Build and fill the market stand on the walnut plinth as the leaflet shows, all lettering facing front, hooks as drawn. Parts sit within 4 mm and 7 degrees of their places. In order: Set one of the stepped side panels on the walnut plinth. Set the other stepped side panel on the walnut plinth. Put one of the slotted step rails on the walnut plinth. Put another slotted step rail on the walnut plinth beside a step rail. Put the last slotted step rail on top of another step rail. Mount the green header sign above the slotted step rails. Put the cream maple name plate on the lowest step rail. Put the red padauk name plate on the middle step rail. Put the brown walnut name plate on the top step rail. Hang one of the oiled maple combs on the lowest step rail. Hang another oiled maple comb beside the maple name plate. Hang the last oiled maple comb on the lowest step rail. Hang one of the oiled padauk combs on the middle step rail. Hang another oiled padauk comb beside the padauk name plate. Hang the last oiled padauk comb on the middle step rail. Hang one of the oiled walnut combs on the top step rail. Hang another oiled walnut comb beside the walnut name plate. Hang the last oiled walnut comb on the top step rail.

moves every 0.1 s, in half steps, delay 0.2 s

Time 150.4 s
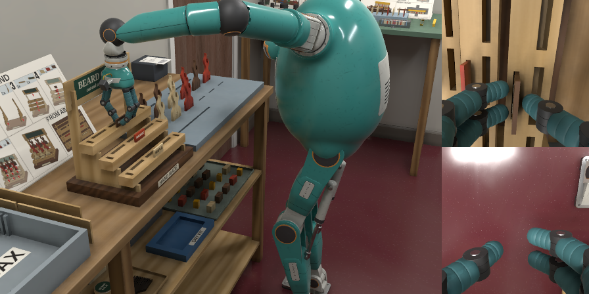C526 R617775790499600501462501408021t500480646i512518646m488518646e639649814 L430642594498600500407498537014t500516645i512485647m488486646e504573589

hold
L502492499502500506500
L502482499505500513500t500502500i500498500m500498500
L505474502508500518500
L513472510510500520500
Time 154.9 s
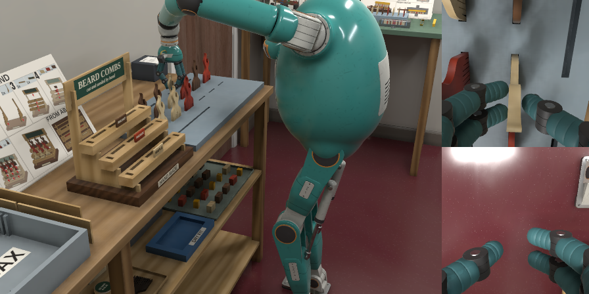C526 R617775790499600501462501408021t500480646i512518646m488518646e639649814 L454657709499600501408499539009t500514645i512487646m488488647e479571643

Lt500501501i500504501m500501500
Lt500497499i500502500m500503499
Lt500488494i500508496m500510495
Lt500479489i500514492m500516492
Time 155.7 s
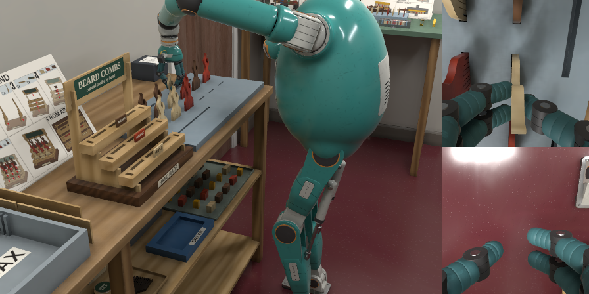C526 R617775790499600501462501408021t500480646i512518646m488518646e639649814 L454656709499600501408499539002t500510644i512491646m488491646e479571643

L500438496
L502418488
L504408472
L506410452499500503500
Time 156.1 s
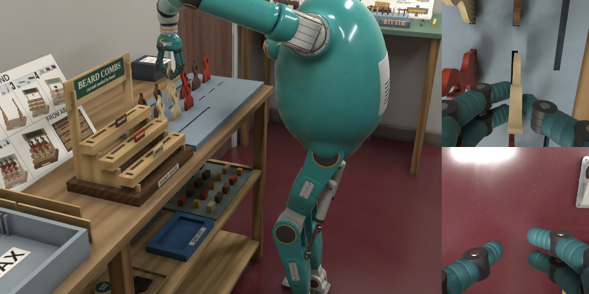C526 R617775790499600501462501408021t500480646i512518646m488518646e639649814 L454642708499600501408499539002t500510644i512491646m488491646e481565640

L507422434499500503500
L509440416499500503500e535472423
L510456405500500504500e540482412
L511472400500500504500e542494409
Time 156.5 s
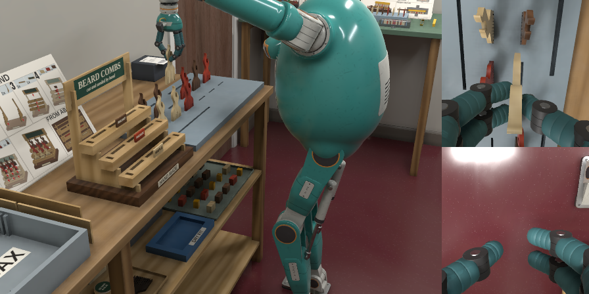C526 R617775790499600501462501408021t500480646i512518646m488518646e639649813 L456625694497600501408497539002t500510644i512491646m488491646e488557625

L511482396500500504500
L511486396
L513490395499500503500
L513490395500500504500
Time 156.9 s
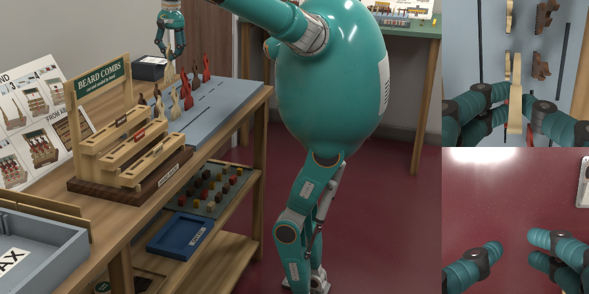C526 R617775790499600501462501408021t500480646i512518646m488518646e639649814 L458620671493600502408493539002t500510644i512491646m488491646e498558605

L511490396500500504500
L511490396499500503500
L510490394499500503500
L510490394500498504500
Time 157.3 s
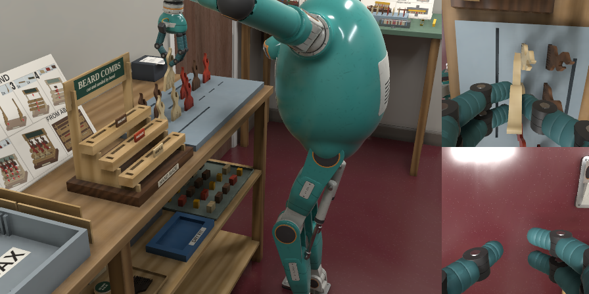C526 R617775790499600501462501408021t500480646i512518646m488518646e639649814 L461618648490599502409490539002t500510644i512491646m488491646e511566587

L513490395500498504500
L511492396498500505500
L508494395498500505500
L501500393500500504500e553540472
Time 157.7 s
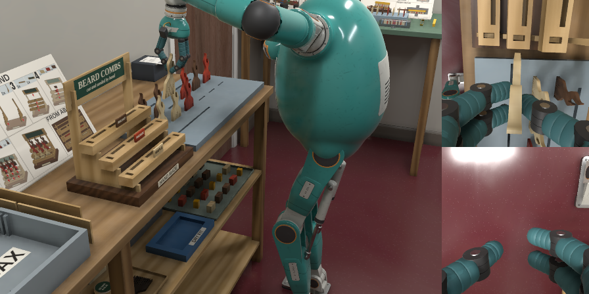C526 R617775790499600501462501408021t500480646i512518646m488518646e639649814 L463616624486599502409486539002t500510644i512491646m488491646e526575575

L498506395500500504500e547542476
L492516397500500504500
L484524398500500504500
L477532401500498504500
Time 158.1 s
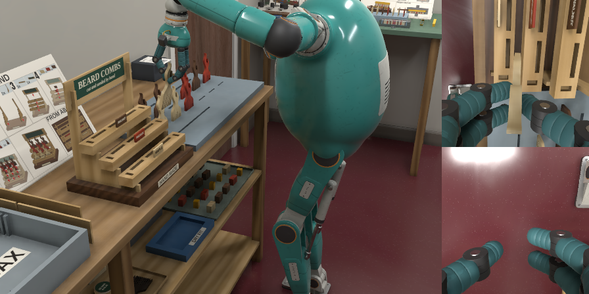C526 R617775790499600502462501408021t500480646i512518646m488518646e639649814 L462618601483598503409483539002t500510644i512491646m488491646e537583570

L470538406498498505500e514512497
L463546411498500505500e502508499
L459550417500500504500e492500501
L459552426500500506500e486494503
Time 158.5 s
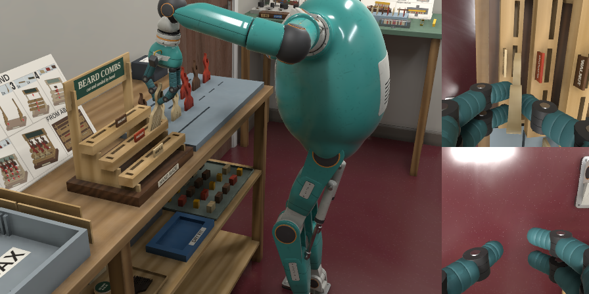C526 R617775790499600501462501408021t500480646i512518646m488518646e639649814 L456626580480598503410480538002t500510644i512491646m488491646e540586569

L462552440e481492506
L475548461497500503500
L487534484
L497522497
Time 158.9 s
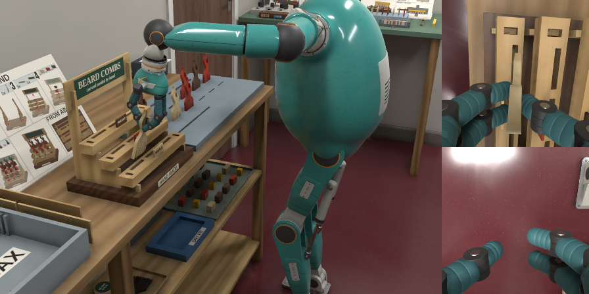C526 R616775790499600501462501408021t500480646i512518646m488518646e639649814 L448637567477597503410478538002t500510644i512491646m488491646e536584570

hold
hold
hold
Lt500480490i500516492
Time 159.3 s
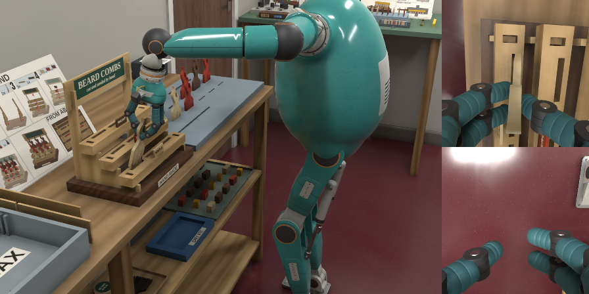C526 R617775790499600501462501408021t500480646i512518646m488518646e639649814 L448640567476597502410477538002t500510644i512491646m488491646e536584570

hold
L500498500
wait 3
L501504502503500501500
L503508503503502503500
L504508500503502501500
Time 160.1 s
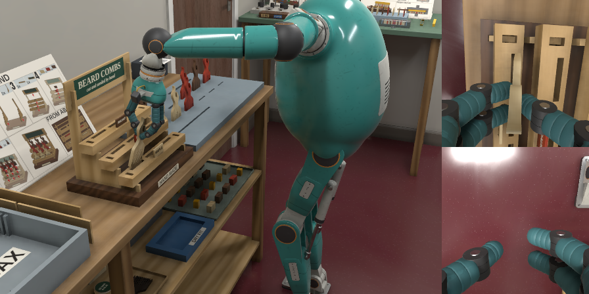C526 R617775790499600501462501408021t500480646i512518646m488518646e639649814 L448640567476597502410477538002t500510644i512491646m488491646e536584570

L506506498
L506506498
L506506500499500498500
L494502502497500488500
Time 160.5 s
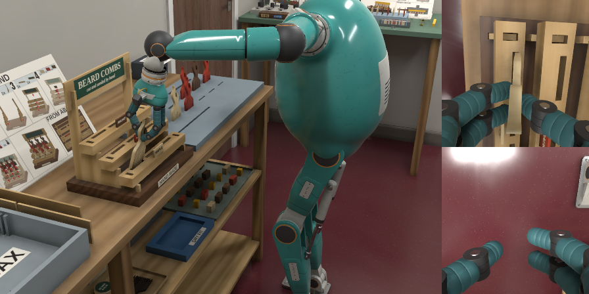C526 R617775790499600501462501408021t500480646i512518646m488518646e639649814 L449641567476597504411476539002t500510644i512491646m488491646e537585570

L479502507495502476500
L470504506496502469500
L472506501500502468500
L482508499501500480500
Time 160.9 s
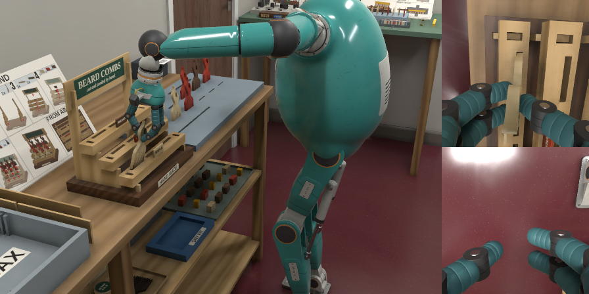C526 R617775790499600501462501408021t500480646i512518646m488518646e639649814 L447641567487599502409487540002t500510644i512490646m488491646e525578575

L494508500
hold
hold
L500502500501500502500
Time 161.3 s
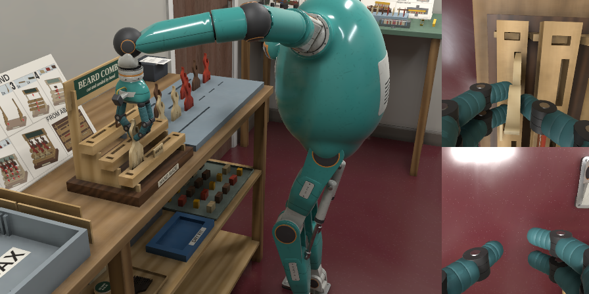C526 R617775790499600501462501408021t500480646i512518646m488518646e639649814 L444641567498600502408498540002t500510644i512491646m488491646e517574580

L503496501500500504500
L509494501500500511500
L514494498503498518500
L517496499504498520500e559518471
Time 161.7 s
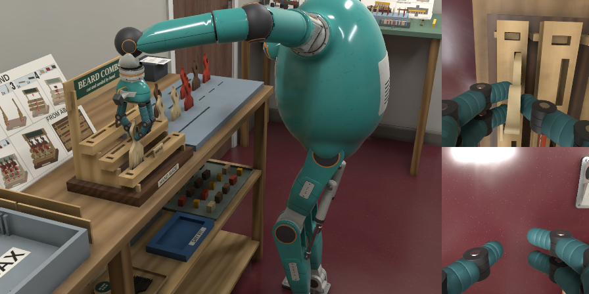C526 R617775790499600501462501408021t500480646i512518646m488518646e639649814 L444641568496600502409496540002t500510644i512491646m488491646e521576577

L515498500502498521500
L513498499501498517500
L507498501503500512500
L504500500502500506500
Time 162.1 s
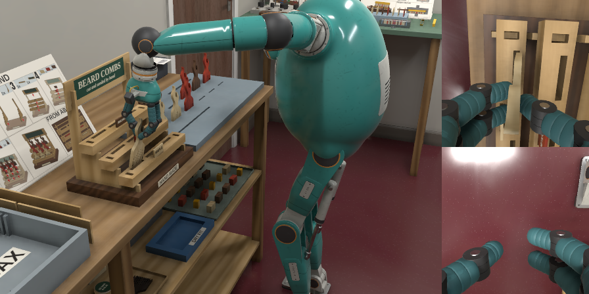C526 R617775790499600501462501408021t500480646i512518646m488518646e639649814 L447640567481598504410481538002t500510644i512491646m488491646e533580571

hold
hold
hold
hold
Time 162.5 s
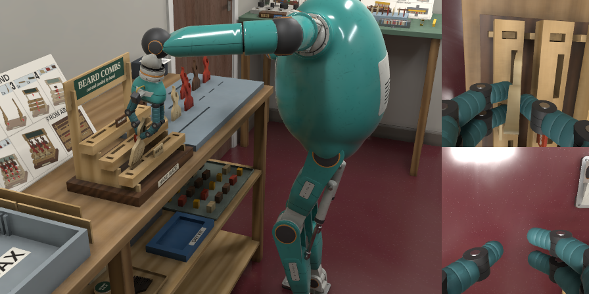C526 R617775790499600501462501408021t500480646i512518646m488518646e639649814 L448640567477597505410477538002t500510644i512491646m488491646e535581571

L501502497
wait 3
L500504500497500499500
L502506499497502499500
L504506498
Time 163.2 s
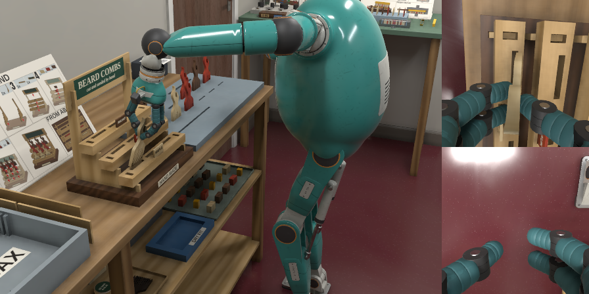C526 R617775790499600501462501408021t500480646i512518646m488518646e639649814 L448640567477597504410478538002t500510644i512491646m488491646e535581571

L506504498
L506504498
L504506498499500498500
L493504503495500489500
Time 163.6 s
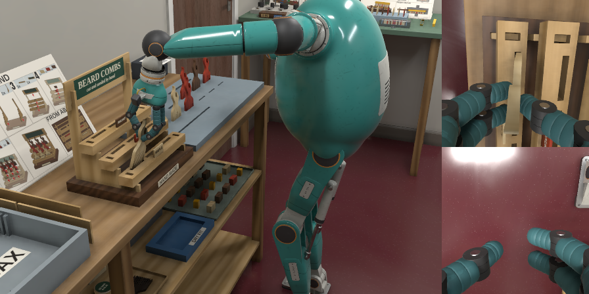C526 R617775790499600501462501408021t500480646i512518646m488518646e639649814 L449641567478597504411478539002t500510644i512491646m488491646e536581571

L480502508493500477500
L472504505496502469500
L471504499500502470500
L480500499501500482500
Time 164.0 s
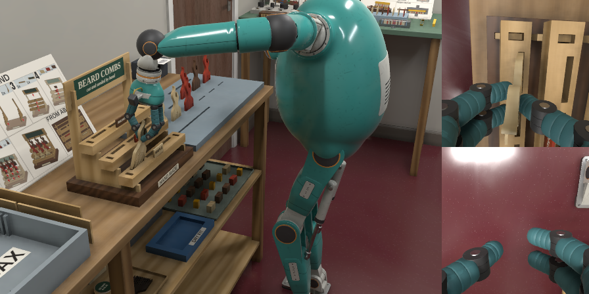C526 R617775790499600501462501408021t500480646i512518646m488518646e639649814 L447642568489599501409490540002t500510644i512491646m488491646e524577576

L494500500500500494500
hold
hold
L496508502499500498500
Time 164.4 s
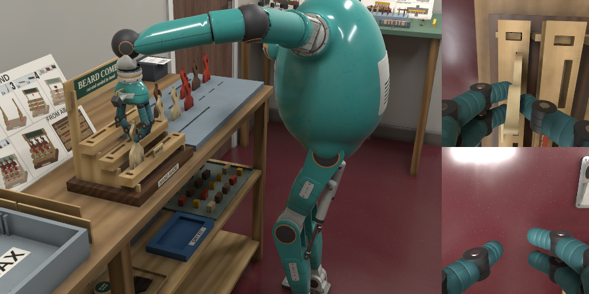C526 R617775790499600501462501408021t500480646i512518646m488518646e639649814 L444642567501600501409500541002t500510644i512491646m488491646e516575580

L494516502498500494500
L494518502497500493500
L496518502500500494500t500485493i500513494m500513494
Lt500495498i500505498m500505498
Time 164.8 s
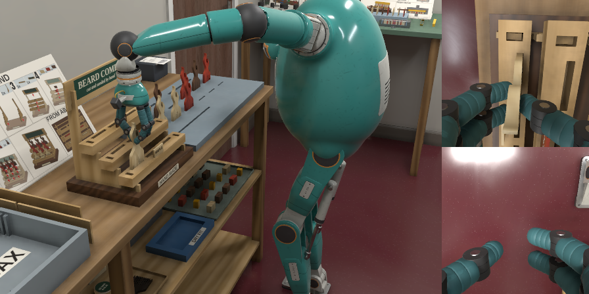C526 R617775790499600501462501408021t500480646i512518646m488518646e639649814 L443645568504600500409503541002t500510644i512491646m488491646e513575582

L500504500t500501500i500499500m500499500
Lt500502500i500498500m500498500
Lt500503500i500497500m500497500
Lt500504500i500496500m500496500
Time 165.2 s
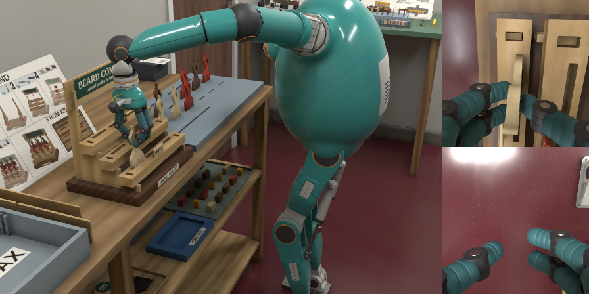C526 R617775790499600501462501408021t500480646i512518646m488518646e639649814 L443646568506600500409505541005t500511645i512489646m488489647e511575583

hold
Li500497500m500496500
L500496500t500502500
L500480500
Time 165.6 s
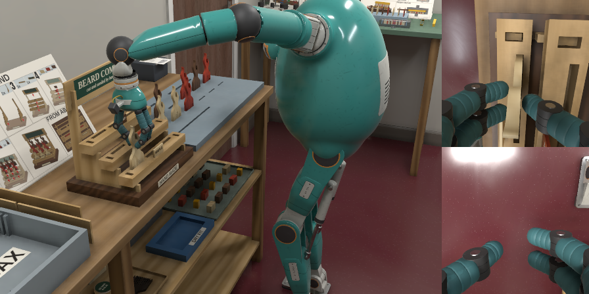C526 R617775790499600501462501408021t500480646i512518646m488518646e639649814 L443647568506600500409505541013t500515645i512485646m488486647e511575583

L500462500t500502501i500499501
L500446500
L501436502
L501440519
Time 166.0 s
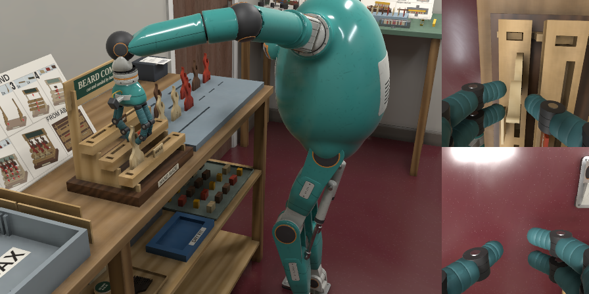C526 R617775790499600501462501408021t500480646i512518646m488518646e639649814 L443641568506600500409505541017t500517645i512484647m488484647e512574583

L506452541
L510476572500500500500
L514498596
L516508606501500502500
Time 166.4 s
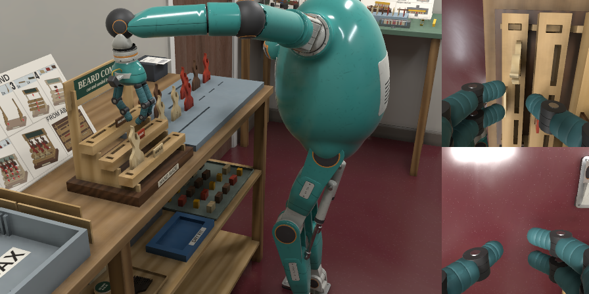C526 R617775790499600501462501408021t500480646i512518646m488518646e639649814 L444629574505600500409505541018t500518646i512483647m488483647e516573581

L516510606
L516510606501498502500
L515510609
L514508607
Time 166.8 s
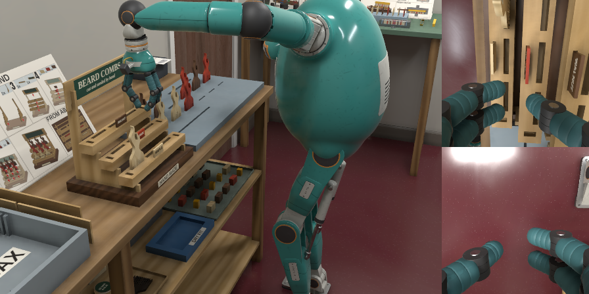C526 R617775790499600501462501408021t500480646i512518646m488518646e639649814 L447630597504600500409504540018t500518646i512483647m488483647e517573580

L516508606503500501500
L516510606
L516508606501500502500e469482530
L515508609501500502500e465478536
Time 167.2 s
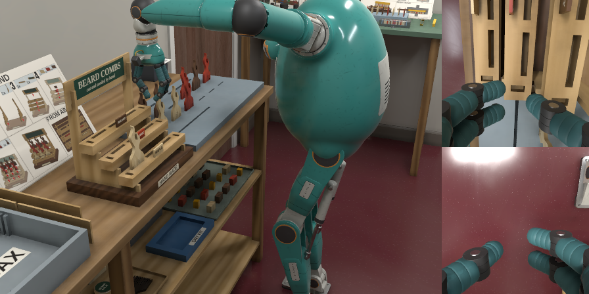C526 R617775790499600501462501408021t500480646i512518646m488518646e639649814 L451632620503600500408502540018t500518646i512483647m488483647e513571584

L514508607e462480539
L516510606501500502500e458482545
L516506606e458482550
L516508606e458482554
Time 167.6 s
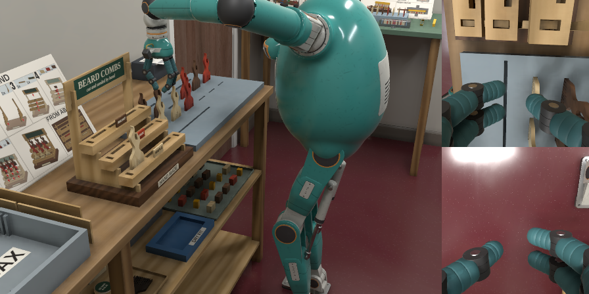C526 R617775790499600501462501408021t500480646i512518646m488518646e639649814 L454634644502600500408502540018t500518646i512483647m488483647e504567593

L516512606503500501500e455484564
L513512601e458488565
L511514590501500502500e463488563
L508522562
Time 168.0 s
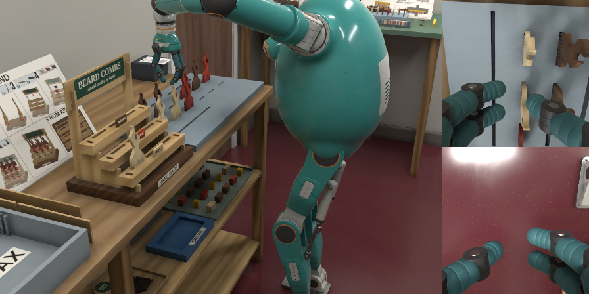C526 R617775790499600501462501408021t500480646i512518646m488518646e639649814 L458636668500600500408500540018t500518646i512483647m488483647e494563607

L506522534
L503514514
hold
hold
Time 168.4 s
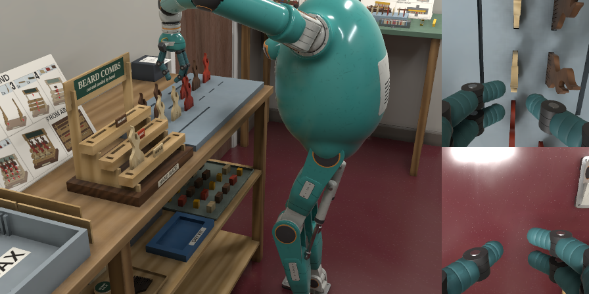C526 R617775790499600501462501408021t500480646i512518646m488518646e639649814 L460641679500600500408500540018t500518646i512483647m488483647e490563614

L500520500501500502500
L502540499
L502554499
L500560500
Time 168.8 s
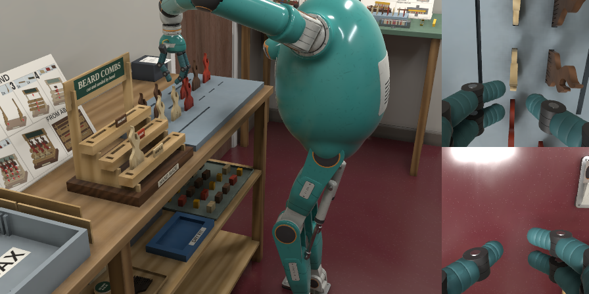C526 R617775790499600501462501408021t500480646i512518646m488518646e639649814 L460644680499600501408499540018t500518646i512483647m488483647e489564614

L500556500
L500542500
L500522500
L500508500
